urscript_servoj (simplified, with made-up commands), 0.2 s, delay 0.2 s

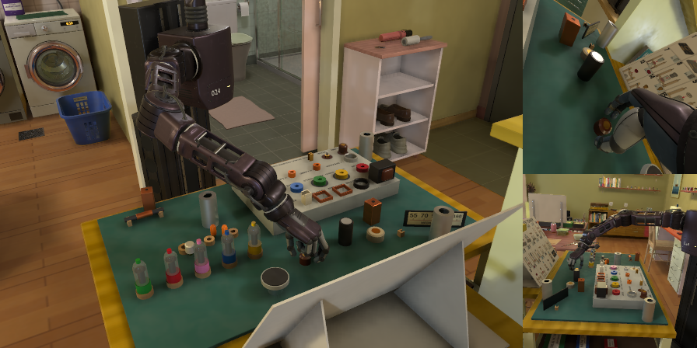R joints 88 53 -113 63 109 -31 -14, 613 -348 31, 0 0 -100, 96 28 0, 38, tips 13 14 104, 20 64 105, 5 66 105, -8 34 56, -18 33 50. Torso joints 612. Base. Camera 966 -993 640, -51 71 -49, 83 56 -4
servoj([1.5332, 0.9233, -1.9660, 1.0996, 1.9079, -0.5466, -0.2479])
rq_move(134)
set_thumb([0.013, 0.014, 0.104])
set_index([0.020, 0.064, 0.105])
set_middle([0.005, 0.066, 0.105])
set_ring([-0.008, 0.034, 0.056])
set_little([-0.018, 0.033, 0.050])
set_torso([0.612])
set_base([0.000, 0.000, 0.0000])

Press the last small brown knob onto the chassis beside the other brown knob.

servoj([1.5128, 0.9172, -1.9591, 1.0894, 1.9106, -0.5336, -0.2567])
rq_move(147)
set_thumb([0.013, 0.015, 0.105])
set_index([0.019, 0.063, 0.105])
set_middle([0.005, 0.064, 0.106])
set_ring([-0.009, 0.033, 0.055])
